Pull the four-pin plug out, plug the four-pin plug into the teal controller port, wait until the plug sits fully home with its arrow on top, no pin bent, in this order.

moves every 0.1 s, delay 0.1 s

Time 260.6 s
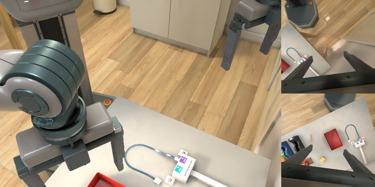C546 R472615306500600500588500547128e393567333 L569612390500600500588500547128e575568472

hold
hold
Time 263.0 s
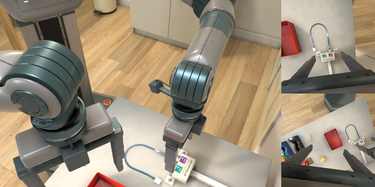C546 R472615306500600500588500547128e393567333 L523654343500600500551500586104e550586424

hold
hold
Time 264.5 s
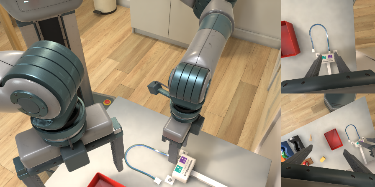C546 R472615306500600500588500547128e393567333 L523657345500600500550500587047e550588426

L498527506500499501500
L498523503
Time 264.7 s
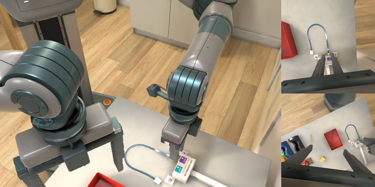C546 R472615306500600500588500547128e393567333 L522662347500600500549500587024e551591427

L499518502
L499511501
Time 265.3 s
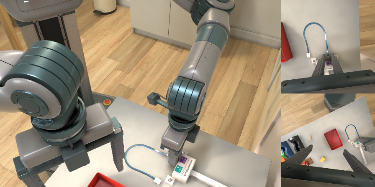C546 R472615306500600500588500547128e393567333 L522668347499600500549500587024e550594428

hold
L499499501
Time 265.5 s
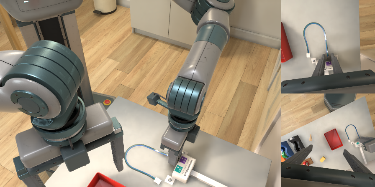C546 R472615306500600500588500547128e393567333 L522668347499600500549501587010e550594428

L499499501500500500500
hold
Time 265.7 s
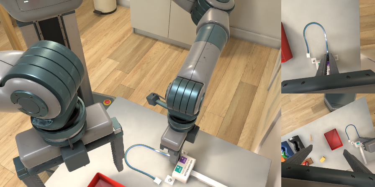C546 R472615306500600500588500547128e393567333 L522668347500600500549500587009e550594428

hold
L497499502
L495499503
L493499505
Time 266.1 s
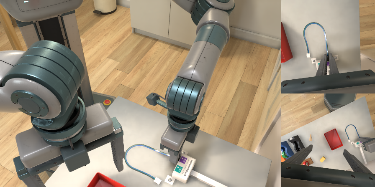C546 R472615306500600500588500547128e393567333 L522668347500600500549500587009e550594428

L491499506
L490499506
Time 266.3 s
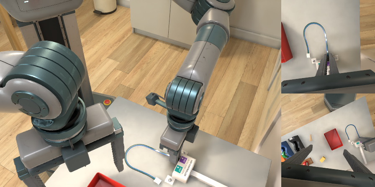C546 R472616306500600500588500547128e393567333 L522668347500600499549500587009e550594428

L490499504
L491499497
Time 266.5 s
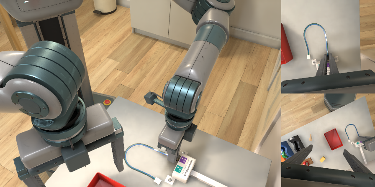C546 R472615306500600500588500547128e393567333 L520668348500600500549500587009e550594428

L491499492
L491499488
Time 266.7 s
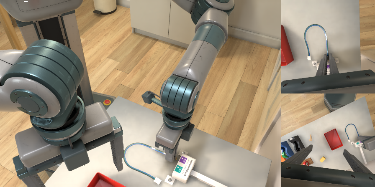C546 R472615306500600500588500547128e393567333 L519668348500600500549500587009e550594428

L491499486
L492498486
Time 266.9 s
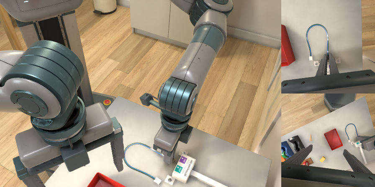C546 R472615306500600500588500547128e393567333 L518669346500600500549500587009e548594426

L494498488
L497498491
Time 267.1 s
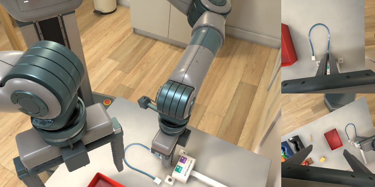C546 R472615306500600500588500547128e393567333 L516669344500600500549500587009e546594424

L499499494
L501499497
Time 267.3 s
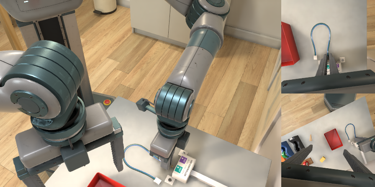C546 R472615306500600500588500547128e393567333 L516668342500600500549500587009e545594422

L502499499
hold
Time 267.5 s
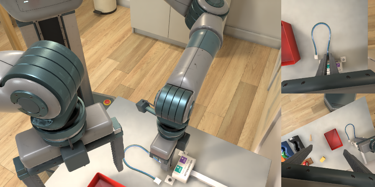C546 R472615306500600500588500547128e393567333 L516668341500600500549500587009e545594422

L501499500
hold
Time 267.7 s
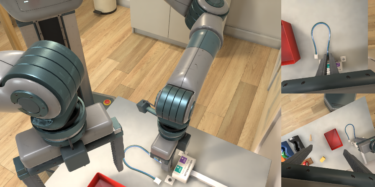C546 R472615306500600500588500547128e393567333 L516668341500600500549500587009e545594422

hold
hold
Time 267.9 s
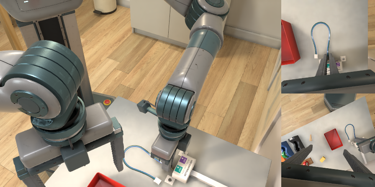C546 R472615306500600500588500547128e393567333 L516668341500600500549500587009e545594422

hold
L500498500
L501498500
L502499499
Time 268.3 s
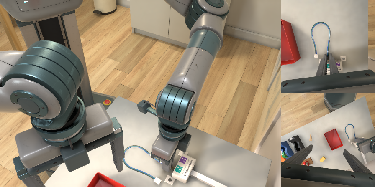C546 R472615306500600500588500547128e393567333 L516668341500600500549500587009e545594422

L502499500
L502499500
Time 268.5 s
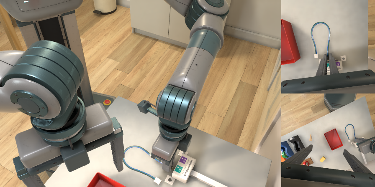C546 R472615306500600500588500547128e393567333 L517668341500600500549500587009e544594421

L502499500
L502499500
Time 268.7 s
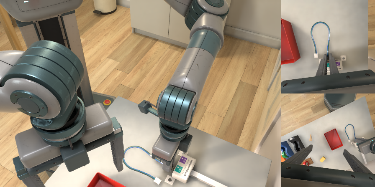C546 R472615306500600500588500547128e393567333 L517668341500600500549500587009e544594421

L502499500
hold
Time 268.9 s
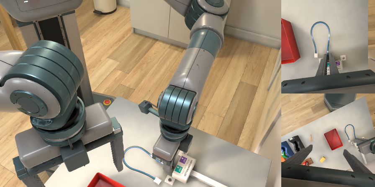C546 R472615306500600500588500547128e393567333 L517668341500600500549500587009e544594421

hold
L502499499
L503499499
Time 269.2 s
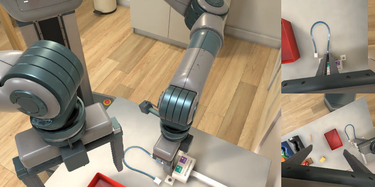C546 R472615306500600500588500547128e393567333 L517668340499600500549500587009e544594421

L504499499
L504499499
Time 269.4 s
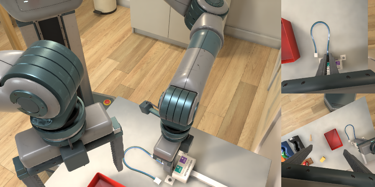C546 R472615306500600500588500547128e393567333 L517668340499600500549500587009e544594421

L504499499
L504499499
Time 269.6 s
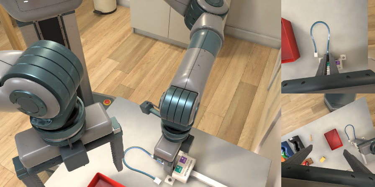C546 R471615306500600500588500547128e393567333 L518668340499600500549500587009e544594421

hold
hold
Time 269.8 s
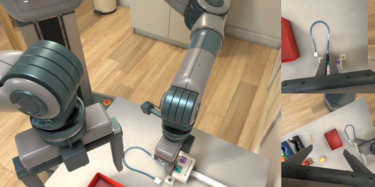C546 R472615306500600500588500547128e393567333 L518668340499600500549500587009e544594421

L502499500
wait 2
L501499500
L499499501500500499521
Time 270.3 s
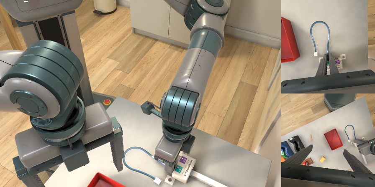C546 R472615306500600500588500547128e393567333 L518668340499600500549500587009e544593421

hold
hold
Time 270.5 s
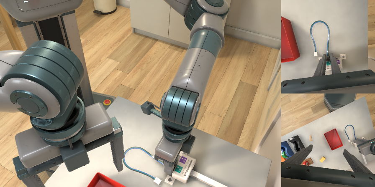C546 R472615306500600500588500547128e393567333 L519668340500600500549500587030e544593421

hold
L498497501
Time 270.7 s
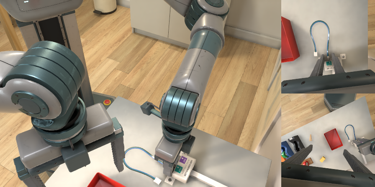C546 R472615306500600500588500547128e393567333 L518668340500600500549500587030e544593421

L498491502
L497482502
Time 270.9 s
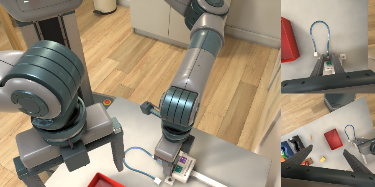C546 R472615306500600500588500547128e393567333 L518668340500600500549500587030e544593421

L496468503
L494456504
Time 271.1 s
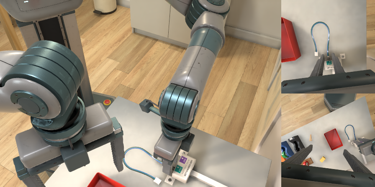C546 R472615306500600500588500547128e393567333 L518664340500600500549500587030e545591421

L493447505
L492445505
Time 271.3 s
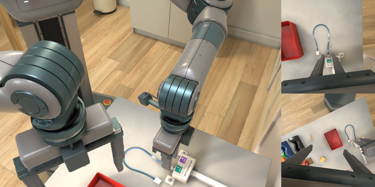C546 R472615306500600500588500547128e393567333 L517659340500600500549500587030e546590421

L491452505
L492464505
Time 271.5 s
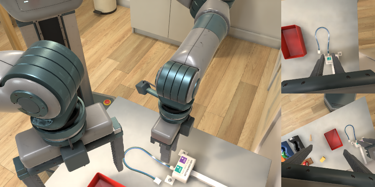C546 R472615306500600500588500547128e393567333 L515648341500600500549500587030e547583421

L495478504
hold
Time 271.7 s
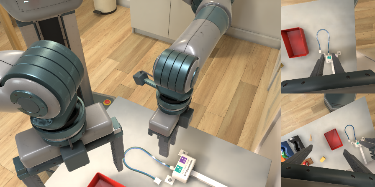C546 R472615306500600500588500547128e393567333 L515645342500600500549500587030e547582421

hold
L499498501
